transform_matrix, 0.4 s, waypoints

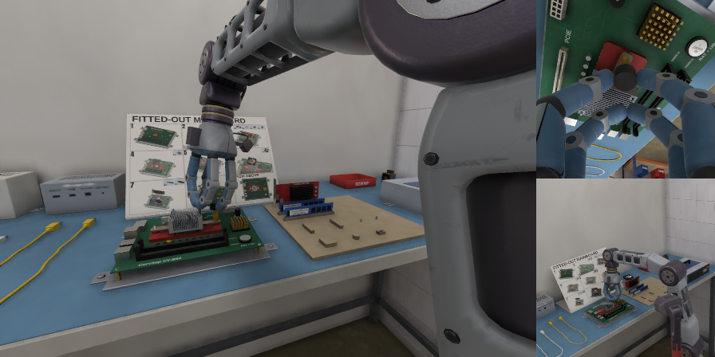R 713 146 82, -9 18 -98, -89 -45 0, 19, tips 19 -17 147, 18 17 147, -18 8 143, -18 -6 143. Base. Head -19 12. Camera 305 160 214, 92 -32 -22, -32 -95 0
matrix: 0.439 -0.894 -0.095 0.713 -0.875 -0.449 0.182 0.146 -0.205 0.003 -0.979 0.082; gripper: 0.019; thumb: 0.019 -0.017 0.147; index: 0.018 0.017 0.147; middle: -0.018 0.008 0.143; ring: -0.018 -0.006 0.143
base: 0.000 0.000 0.000
head: -0.329 0.217

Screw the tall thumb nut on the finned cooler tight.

matrix: 0.787 -0.594 -0.164 0.706 -0.584 -0.804 0.113 0.141 -0.199 0.007 -0.980 0.084; gripper: 0.024; thumb: 0.019 -0.021 0.147; index: 0.018 0.021 0.147; middle: -0.018 0.011 0.143; ring: -0.018 -0.010 0.143
head: -0.329 0.218
